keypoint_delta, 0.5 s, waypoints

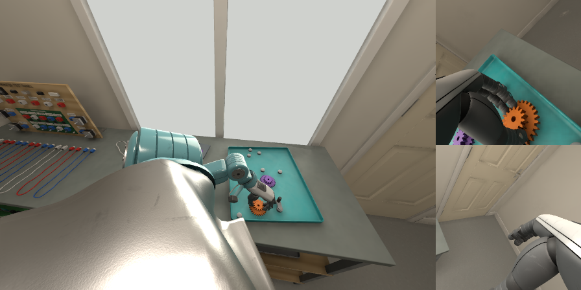R 409 72 -62, 0 100 0, 95 0 32, 96, tips 15 -12 123, 21 106 124, 4 106 125. L 160 552 268, 0 100 0, -99 0 16, 34, tips 15 -21 125, 24 -70 126, 7 -71 126. Base. Head 71 42. Camera 578, 0 66 75, 100 0 0

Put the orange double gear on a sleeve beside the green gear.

R500500500 L500501500517499498483500503t501484497i499506498m500506497 B500500500
